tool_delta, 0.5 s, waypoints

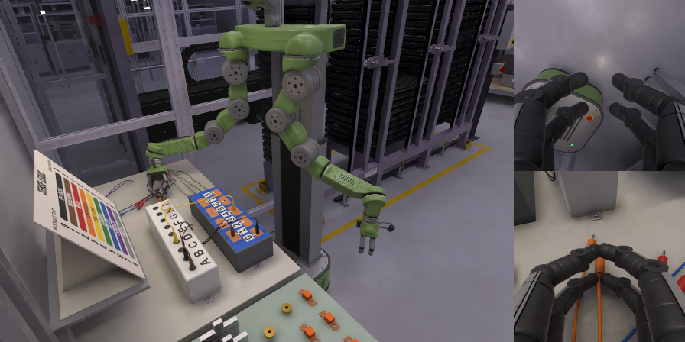R -482 725 1134, 22 45 -87, -97 1 -25, 0, tips 18 -5 146, 18 6 147, -18 8 146, -18 -9 147. L 401 916 938, 1 100 0, -36 0 -93, 24, tips 18 20 146, 18 -20 147, -18 -20 147, -18 20 147. Base. Camera 1586, -3 49 87, 100 6 0

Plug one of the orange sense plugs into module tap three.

R580455510519469486500t500510495i500486493m500485493r500516493 L501500500500500500499i500500500m500500500r500500500 B500500500
